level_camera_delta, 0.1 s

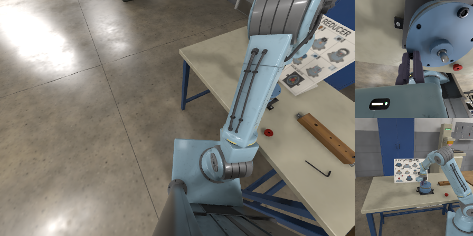R 431 468 435, 0 100 1, 79 1 -61, 9. Camera 1429, 0 90 43, 100 0 0

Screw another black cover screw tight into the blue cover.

R504502498500499500512
